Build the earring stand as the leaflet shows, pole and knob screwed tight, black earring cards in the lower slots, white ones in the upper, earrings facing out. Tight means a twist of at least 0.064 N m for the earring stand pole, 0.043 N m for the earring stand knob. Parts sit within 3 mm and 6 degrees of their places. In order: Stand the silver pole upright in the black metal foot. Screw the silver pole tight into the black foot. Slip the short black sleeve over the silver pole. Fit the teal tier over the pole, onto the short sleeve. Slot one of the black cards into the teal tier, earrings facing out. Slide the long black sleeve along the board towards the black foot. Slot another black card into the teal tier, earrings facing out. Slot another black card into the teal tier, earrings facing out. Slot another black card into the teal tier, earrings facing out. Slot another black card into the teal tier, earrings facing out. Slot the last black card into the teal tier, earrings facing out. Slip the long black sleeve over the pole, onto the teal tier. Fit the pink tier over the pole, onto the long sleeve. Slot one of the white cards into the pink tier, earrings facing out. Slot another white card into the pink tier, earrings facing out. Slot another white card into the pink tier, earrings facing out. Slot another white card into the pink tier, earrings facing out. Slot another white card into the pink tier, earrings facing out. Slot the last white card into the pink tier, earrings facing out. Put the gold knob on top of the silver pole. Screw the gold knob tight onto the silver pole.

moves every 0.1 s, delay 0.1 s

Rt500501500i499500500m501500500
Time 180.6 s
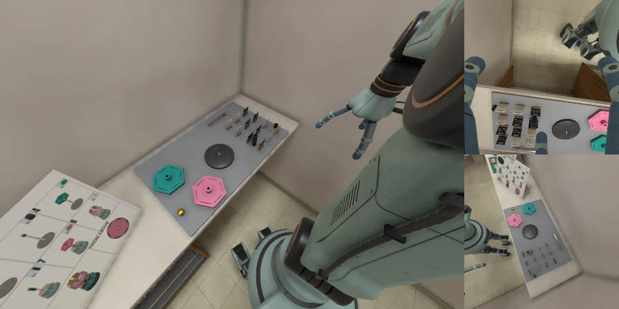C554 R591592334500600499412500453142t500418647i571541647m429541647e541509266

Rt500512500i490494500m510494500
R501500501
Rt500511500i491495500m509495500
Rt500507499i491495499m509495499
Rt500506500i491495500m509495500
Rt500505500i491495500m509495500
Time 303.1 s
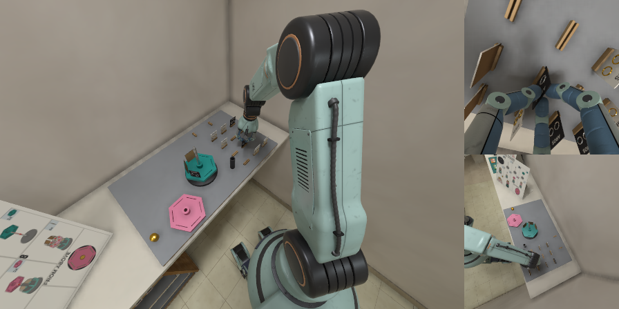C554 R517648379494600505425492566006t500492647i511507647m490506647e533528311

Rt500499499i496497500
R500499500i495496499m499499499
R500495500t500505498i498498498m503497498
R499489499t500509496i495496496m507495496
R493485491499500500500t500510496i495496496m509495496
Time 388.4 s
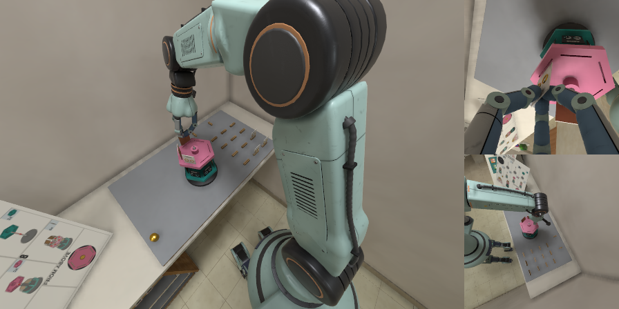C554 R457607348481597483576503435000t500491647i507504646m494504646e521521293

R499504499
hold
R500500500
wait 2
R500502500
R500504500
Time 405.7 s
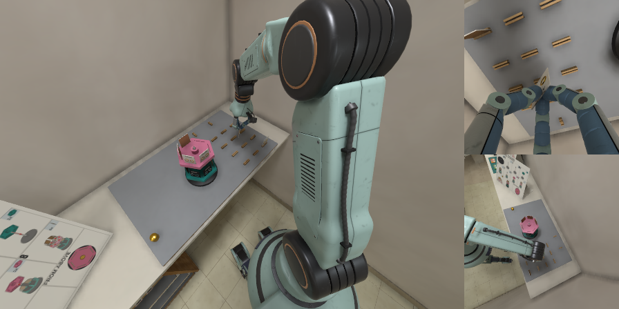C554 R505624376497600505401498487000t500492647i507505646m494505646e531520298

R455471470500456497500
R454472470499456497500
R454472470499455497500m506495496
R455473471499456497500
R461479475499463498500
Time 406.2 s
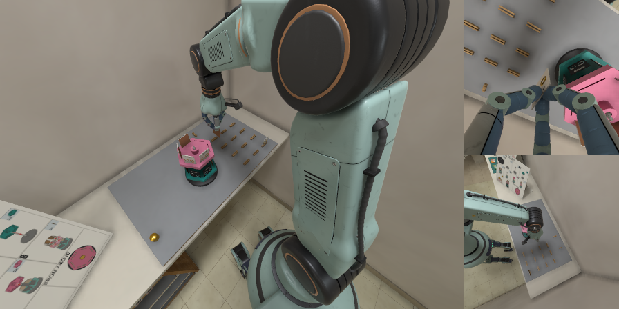C554 R480608359500600504445503417000t500492647i507505646m494505646e526517289

R469486480499470499500
R481496488499481500500
R492504495499491500500
R498506499
R499504499
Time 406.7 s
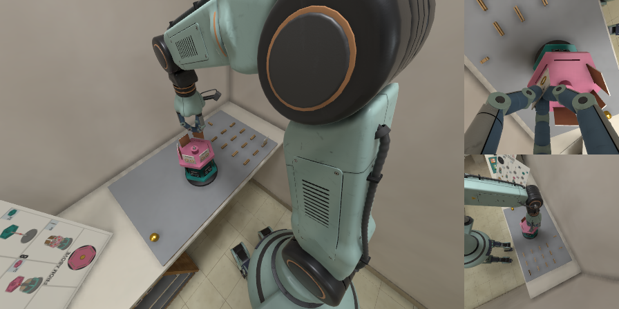C554 R469604352501600503482503402000t500492647i507505646m494505646e524517288

hold
hold
hold
R500504501501499498500
R499507501502498497500
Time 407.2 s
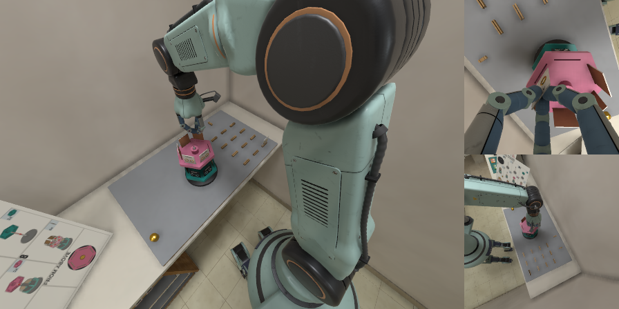C554 R468605352502600503482504402000t500492647i507505646m494505646e523518288

R499507500
R500505499
R500503500
hold
hold
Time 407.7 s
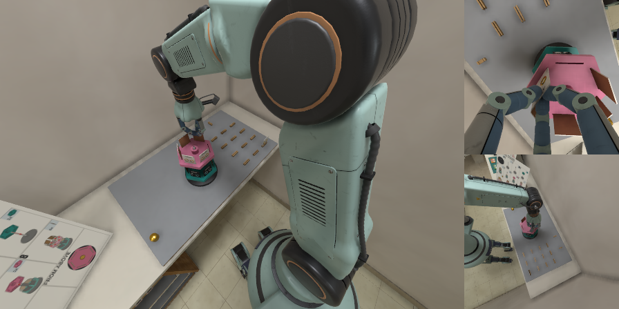C554 R468608352504600504483505402000t500492647i507505646m494505646e522518288

hold
R500502500
R500504500
R500506501500500499500t499508496
R500507501
R499506500
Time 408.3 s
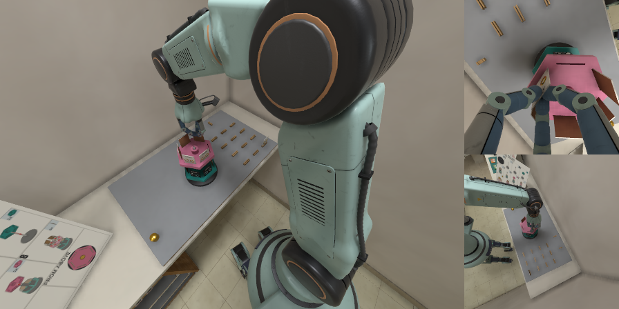C554 R468610352504600504483505402000t500492647i507505646m494505646e521519289

R500504500
hold
R500501500
hold
hold
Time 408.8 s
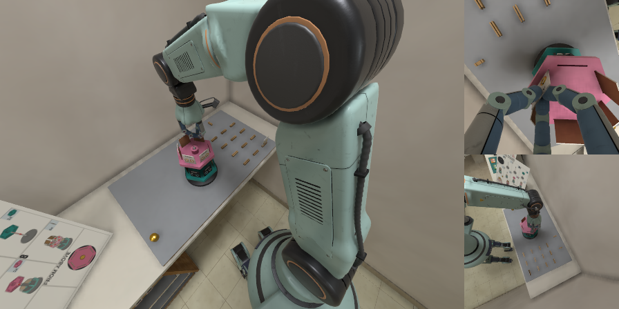C554 R468611352504600504483505402000t500492647i507505646m494505646e521519289

hold
Rt500504498i497498498m503498498
R500499500t500499500i499500500m501500500
Rt500498500i502501500m498501500
R500498500t500496500i504502500m496502500
R501491501500501500500t500489500i509504500m491504500
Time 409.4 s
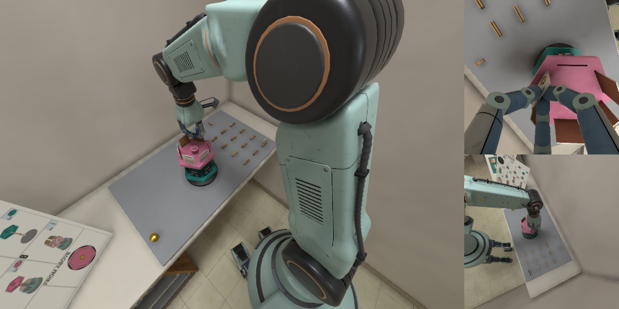C554 R468611352504600504483505402004t500490647i508506646m493506647e521519289

R505485503500504500500t500483499i514507500m486507500
R519487508500515501500t500486500
R534493514501527502500t500493500m491504500
R547503518501535503500
R553514519501540504500i502500501
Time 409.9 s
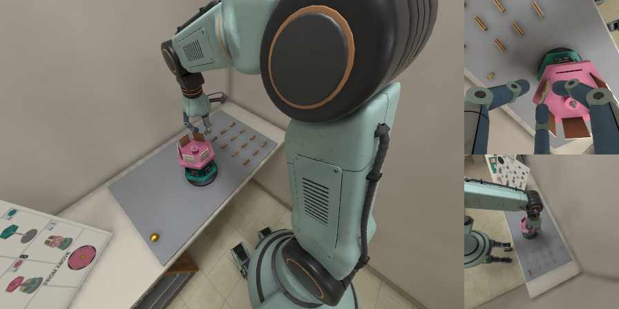C554 R479606356503600504455505411034t500474647i521513646m479513646e528516288

R554521518501542504500
R553526516501541503500
R552528516500541503500
R552527517500541504500
R553527520500542504500
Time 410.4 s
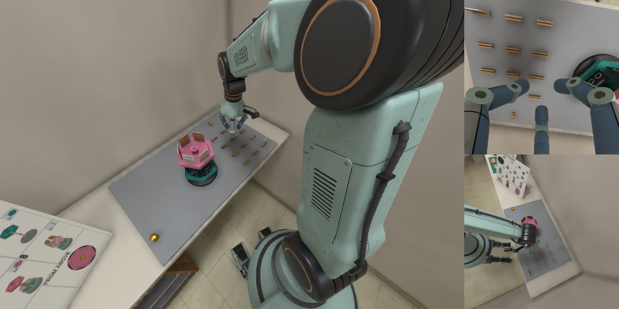C554 R508619366499600504405500469036t500474647i523513647m478513646e535516292

R552526520499542503500
R552526520499542503500
R551525520499540503500
R546526517499536503500
R537525514499530502500
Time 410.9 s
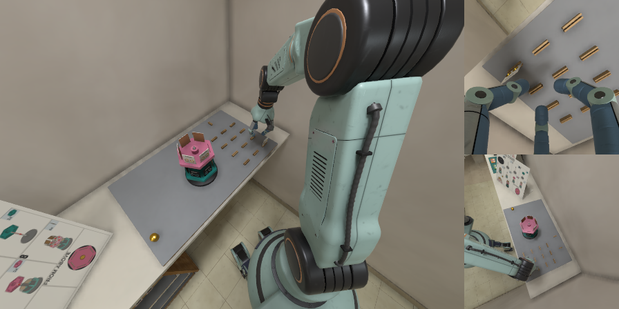C554 R536633377495600504411493546036t500474647i523513647m478513646e541522304

R523521508500519501500
R510516503500508500500
R503509500500502500500
hold
hold
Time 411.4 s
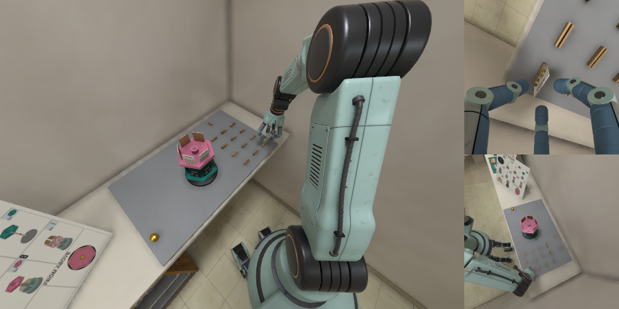C554 R545642380494600505425492566036t500474647i523513647m478513646e544525309

hold
hold
R499507501t500506500i495497500m504498500
R498513501
R498514500i495497500m504498500
R499511500t500506500i495497500m504497500
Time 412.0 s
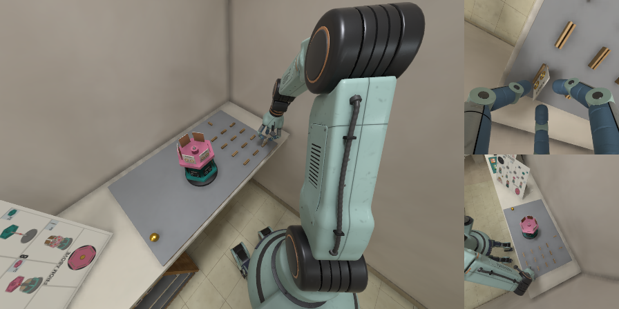C554 R544646380494600505425492566028t500479647i519511647m480512647e544527311

R500506500t500505500i495497500m504497500
Rt500506500i495497500m504497500
Rt500506500i494497500m504498500
Rt500505500i494497500m505498500
Rt500506500i494497500m505498500
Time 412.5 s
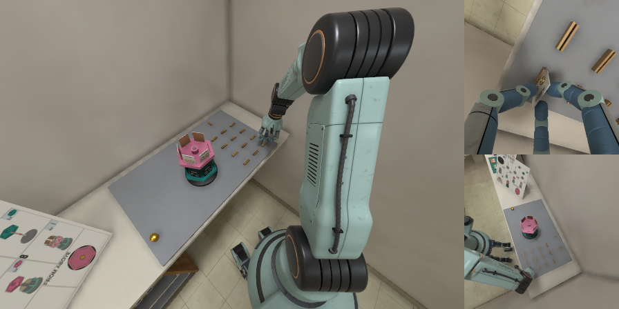C554 R544648380494600505425492566013t500487647i512507647m485508647e544528312

Rt500506500i494497499m505497500
Rt500506500i494496499m505497500
Rt500500499i499499499m505497500
Rm505497500
Rm506496499
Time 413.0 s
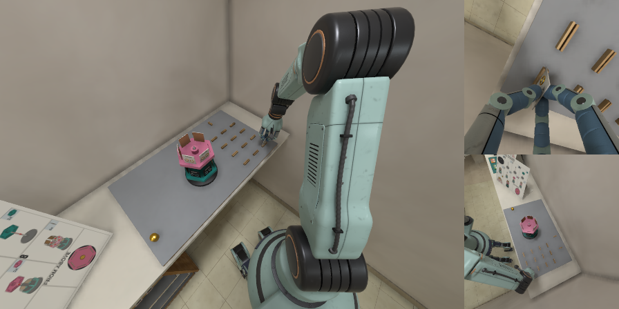C554 R544648380494600505425492566003t500491648i507506648m491506648e544528312

Rt500508497i494495497m503497497
R500499500t500512496i489493495m506495495
R500494500
R498487499i490493494m508495494
R490480495500496499500
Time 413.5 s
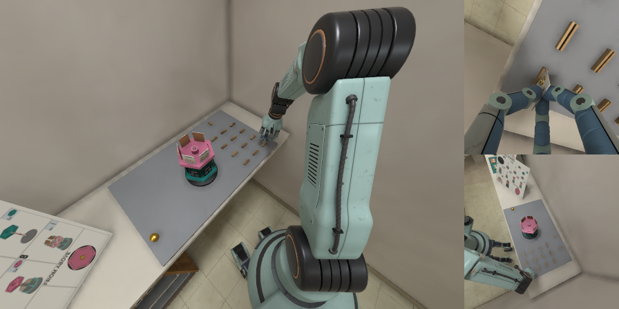C554 R544646380494600505425492566000t500492647i506505647m493505647e543526311

R479474489500490498500m508494495
R466471481500484498500t500508496
R456471476500480498500
R452470474500478497500
R451470473499478497500
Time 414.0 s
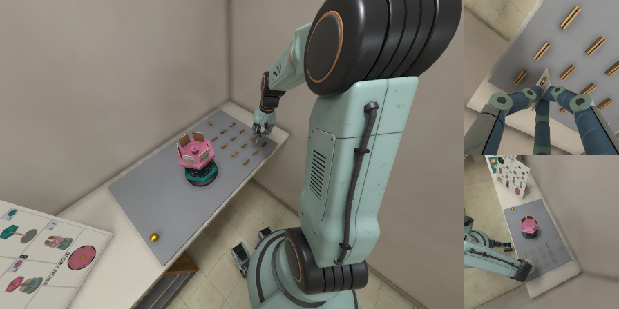C554 R527631371496600504410495544000t500492647i505505647m493505647e537518296

R451471473499478498500
R452471474499478498500
R452471474498478498500
R451471473498477498500
R451472473498477498500
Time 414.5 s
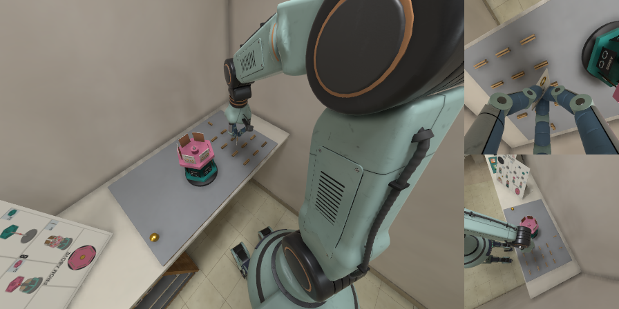C554 R501615356500600503400500503000t500492647i505505647m493505647e534513283

R452472474498478498500
R457477478498481499500
R467484483498485499500
R480494489498491499500
R491503495499495500500
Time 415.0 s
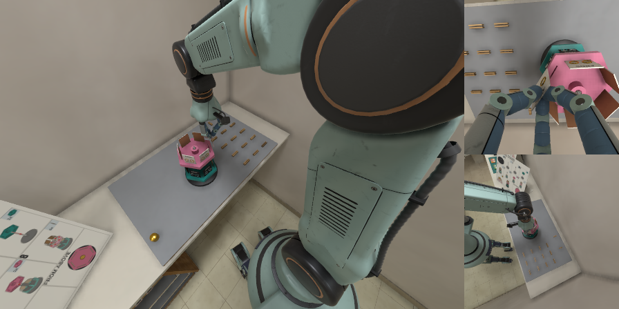C554 R480603344504600501405504469000t500492647i505505647m493505647e530513281

R496505499
R498504500
hold
hold
hold
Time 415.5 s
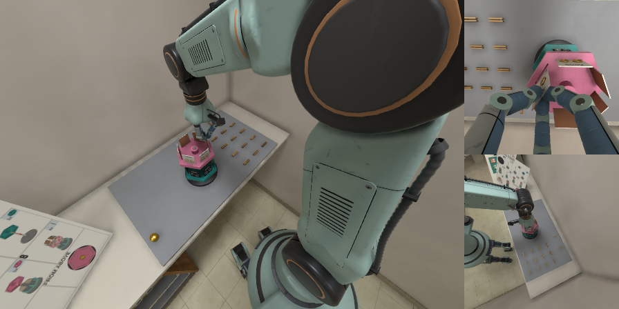C554 R478605344504600501406504466000t500492647i505505647m493505647e530514281

R500503500498500500500
R500507499496500499500
R500508500
R500506500
hold
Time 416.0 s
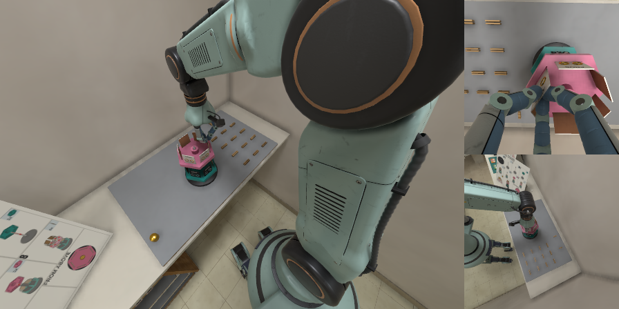C554 R478608343505600497406503466000t500492647i505505647m493505647e528515283

hold
hold
R500500500501500500500t500509495i492492494m507494495
hold
hold
hold
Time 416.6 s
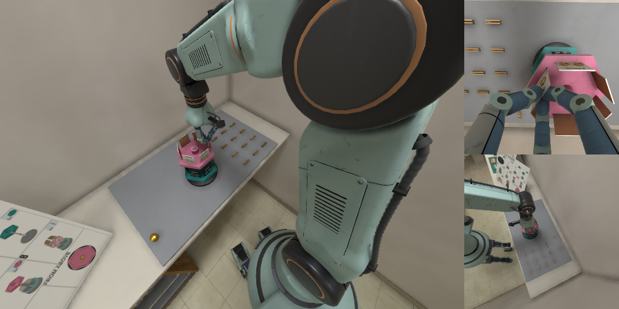C554 R478608343505600498406504466000t500493647i506505647m493505647e528514283

R500502500
R500504500
R501506500
R501507501500500499500
R501506500
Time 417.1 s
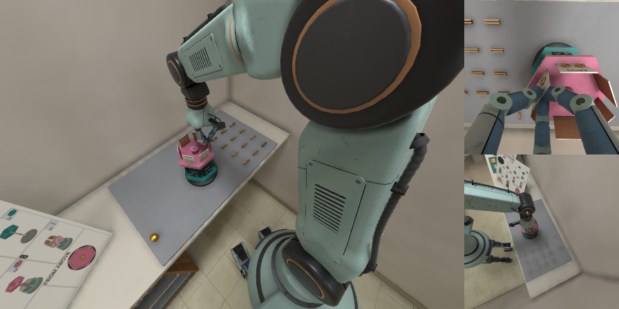C554 R478610343505600498406504466000t500493647i506505647m493505647e528515284

R500505500
hold
hold
hold
hold
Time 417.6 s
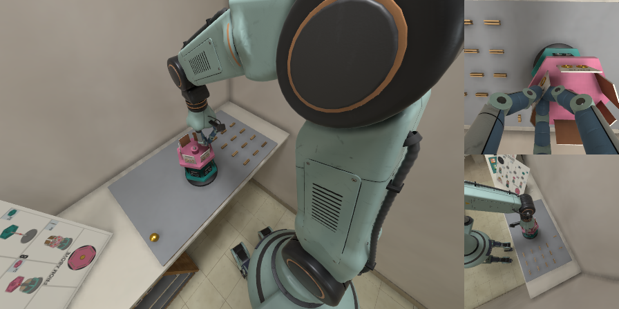C554 R478611343506600498406505466000t500493647i506505647m493505647e527515284

hold
Rt500505498i495496497m505496497
R500499500t500501500i499499500m501499500
Rt500498500i501501500m498501500
Rt500496500i503502500m497502500
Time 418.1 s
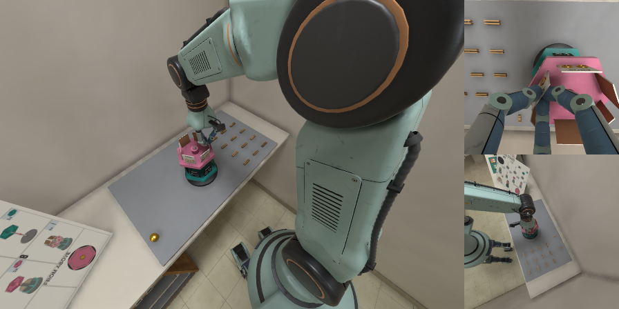C554 R478611343505600498406504466002t500491648i506506648m492506647e528515284

Rt500492499i508504499m493503499
Rt500480499i519509499m483509500
Rt500481499m484508500
hold
Rt500495500
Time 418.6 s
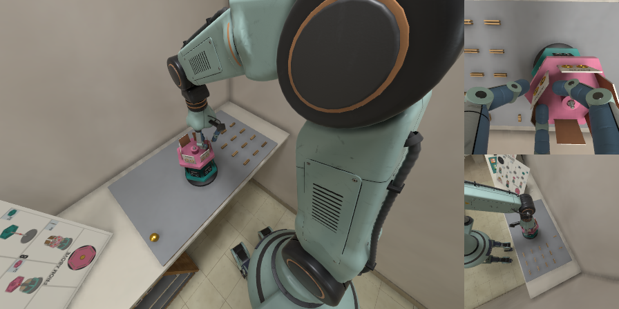C554 R478611343505600498406504466040t500471646i523514646m477514647e528515284

hold
hold
hold
R499497499
R498488498500499500500
R493482492500495500500
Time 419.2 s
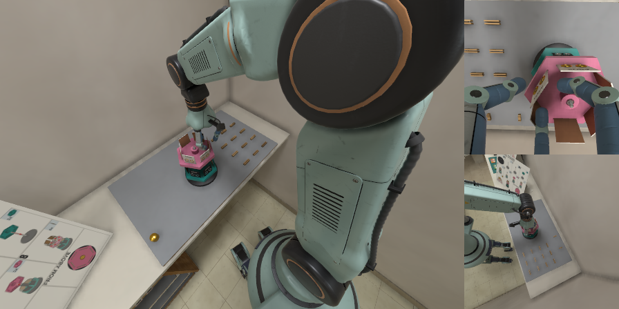C554 R478609343505600498406504466044t500469647i526515646m474515647e528515283

R481481479500488501500
R468485467499481501500
R459490460499475501500
R455499459499471501500
R453508461498468501500
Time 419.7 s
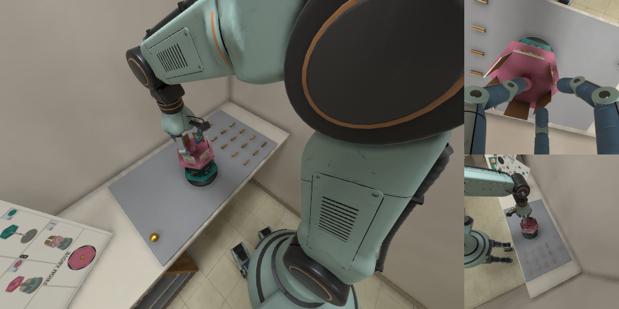C554 R461602326505600500426503433044t500469647i526515646m474515647e526514279

R453517463498466502500
R456526464498465502500
R462533463499465502500
R472538460499467502500
R483540457499469502500
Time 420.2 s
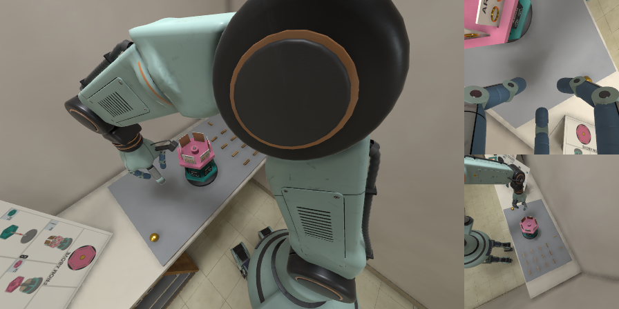C554 R439617305504600500481500402044t500469647i526515646m474515647e512519278

R491540453499471502500
R496539452499472501500
R495539451499471501500
R492538454499471502500
R490536460500473502500
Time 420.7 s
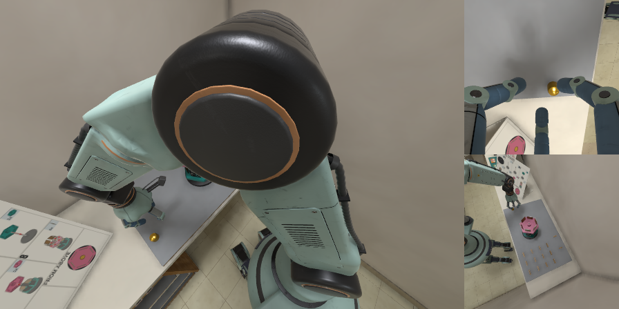C554 R435638279502600500536499407044t500469647i526515646m474515647e502522273

R491533470500479501500
R495525483499488501500
R498516494499495501500
R500507499
hold
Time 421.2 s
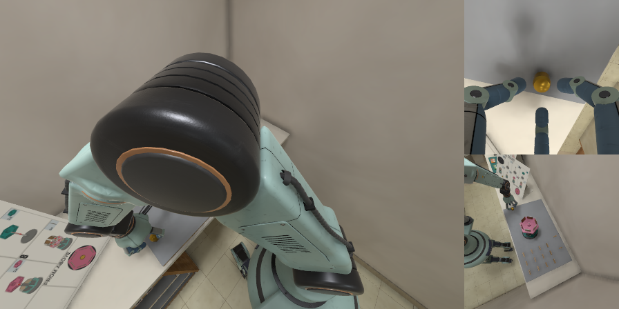C554 R433650270501600500556500417044t500469647i526515646m474515647e495527270

hold
R500507500t500504500i498498500m503498500
R500513500t500505500i496497500m504497500
R501514500t500505500m504497500
R501512500t500505500i496498500m504497500
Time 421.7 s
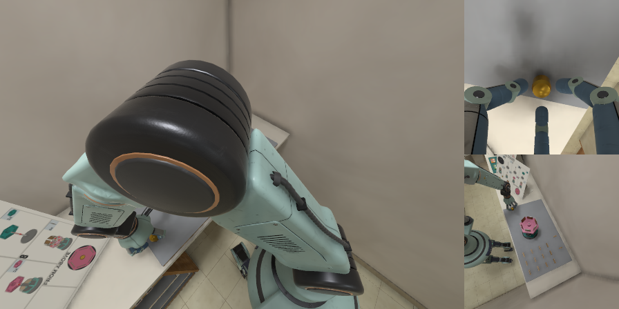C554 R433654270501600500556500417036t500474647i523513646m477513647e492528271

R500510500t500505500i496498500m504497500
R500508501t500505500i496498500m504498500
R500505501t500505500i496498500m505498500
Rt500505500i496498500m505498500
Rt500500499i496498500m501500500
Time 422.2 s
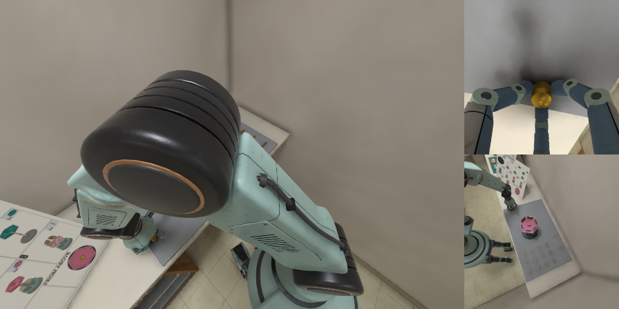C554 R433658270500600500556500417025t500480647i518511647m482511647e490530271

Rt500502499i499499500m502499499
Rt500505498i496497498m506496497
Rt500510497i492495496m511494495
Rt500508497i493496496m509494496
R500499500
R500494500
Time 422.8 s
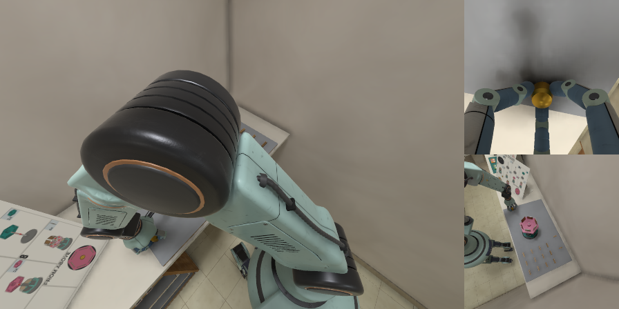C554 R433658270500600500556500417023t500481647i517510646m483510647e490530271

R500487501
R503478507
R508472515
R514466527
R520463537
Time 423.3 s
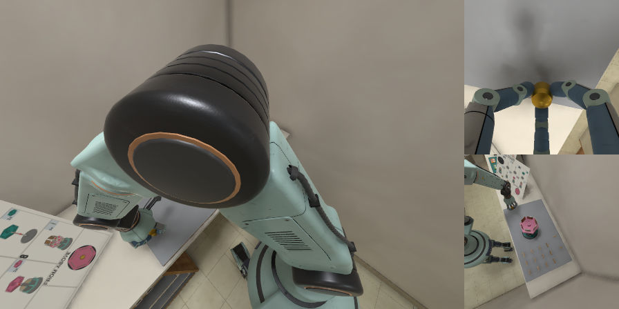C554 R436645277500600500555500417023t500481647i517510646m483510647e500523273

R523463542500499499500
R523464543t500508497i492494496m511494495
R522463543t500509496i491493495m512493494
R523462543i490493495
R522461541
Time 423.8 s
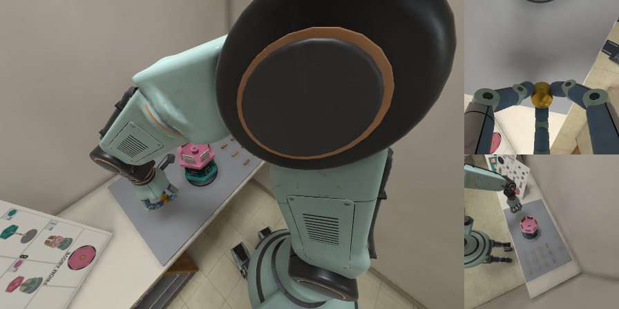C554 R448624300500600499556499417023t500481647i517510646m483510647e518516276

R521460539
R521460540501499499500
R522462542
R522469546
R521478549
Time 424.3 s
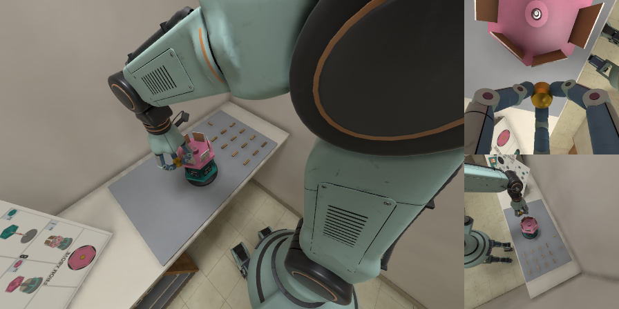C554 R460604323500600499557500418023t500481647i517510646m483510647e528513277

R518491545
R513501536500499500500
R507507522
R503510509t500508497i492495496m510494495
R501508502t500507497i493496497m509494496
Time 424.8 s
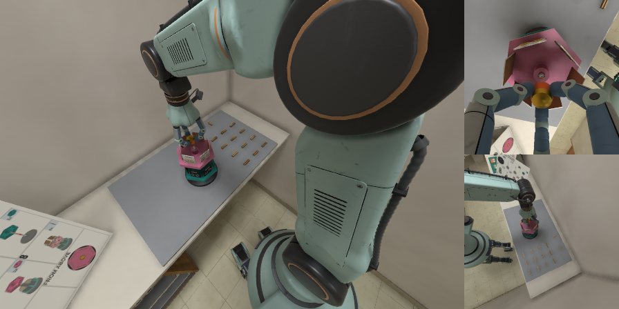C554 R466604339500600499557499418023t500481647i517510646m483510647e526515282

R500504500t500506497i494496497m508495496
R500501500
hold
hold
R499505500
